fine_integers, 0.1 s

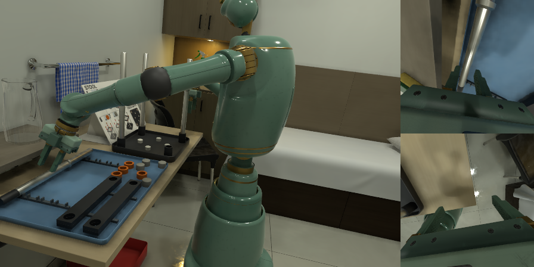R 330 -347 899, 0 0 -100, 0 -100 0, 110. L 609 487 831, 33 25 -91, -94 0 -35, 33. Base. Camera 24 1171 1231, 15 -94 -29, -98 -19 11
33046,-34711,89919,-31396,-21,-4,11000,60874,48716,83123,-19661,18683,-942,3308,0,0,0

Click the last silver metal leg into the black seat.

33037,-34715,89905,-31390,-20,-5,11000,60912,48624,82877,-19660,18683,-951,3308,6,-11,-1
